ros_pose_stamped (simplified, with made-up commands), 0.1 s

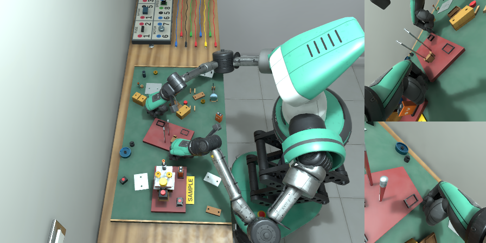R 624 -71 27, -8 -5 -100, 99 8 -8, 0, tips 21 44 80, 16 54 126, 6 43 74, -10 40 66, -22 39 59. L 523 126 25, 12 10 -99, -86 51 -5, 0, tips 21 -44 80, 15 -60 127, 6 -43 75, -10 -40 66, -22 -39 59. Base. Camera 496 733 1157, 1 -57 -82, -100 -2 0
right_pose: {position: {x: 0.6241, y: -0.0709, z: 0.0267}, orientation: {x: -0.675, y: -0.736, z: 0.045, w: 0.010}}
right_gripper: {position: 0.0000}
right_thumb: {thumb_x: 0.0208, thumb_y: 0.0444, thumb_z: 0.0801}
right_index: {index_x: 0.0161, index_y: 0.0540, index_z: 0.1263}
right_middle: {middle_x: 0.0063, middle_y: 0.0434, middle_z: 0.0742}
right_ring: {ring_x: -0.0103, ring_y: 0.0404, ring_z: 0.0661}
right_little: {little_x: -0.0222, little_y: 0.0391, little_z: 0.0594}
left_pose: {position: {x: 0.5226, y: 0.1259, z: 0.0252}, orientation: {x: -0.496, y: 0.865, z: 0.013, w: 0.076}}
left_gripper: {position: 0.0000}
left_thumb: {thumb_x: 0.0210, thumb_y: -0.0442, thumb_z: 0.0804}
left_index: {index_x: 0.0153, index_y: -0.0597, index_z: 0.1275}
left_middle: {middle_x: 0.0060, middle_y: -0.0434, middle_z: 0.0745}
left_ring: {ring_x: -0.0099, ring_y: -0.0400, ring_z: 0.0661}
left_little: {little_x: -0.0222, little_y: -0.0390, little_z: 0.0593}
base: {forward: 0.0000, left: 0.0000, turn_left: 0.000}

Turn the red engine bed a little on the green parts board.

right_pose: {position: {x: 0.6066, y: -0.0724, z: 0.0263}, orientation: {x: -0.672, y: -0.739, z: 0.046, w: 0.014}}
right_thumb: {thumb_x: 0.0214, thumb_y: 0.0445, thumb_z: 0.0799}
right_index: {index_x: 0.0201, index_y: 0.0336, index_z: 0.1182}
right_middle: {middle_x: 0.0063, middle_y: 0.0434, middle_z: 0.0741}
right_ring: {ring_x: -0.0103, ring_y: 0.0404, ring_z: 0.0660}
right_little: {little_x: -0.0216, little_y: 0.0383, little_z: 0.0602}
left_pose: {position: {x: 0.5315, y: 0.1303, z: 0.0266}, orientation: {x: -0.496, y: 0.865, z: 0.013, w: 0.077}}
left_thumb: {thumb_x: 0.0214, thumb_y: -0.0441, thumb_z: 0.0799}
left_index: {index_x: 0.0154, index_y: -0.0551, index_z: 0.1263}
left_ring: {ring_x: -0.0100, ring_y: -0.0400, ring_z: 0.0660}
left_little: {little_x: -0.0222, little_y: -0.0390, little_z: 0.0592}
base: {forward: 0.0002, left: -0.0001, turn_left: 0.000}
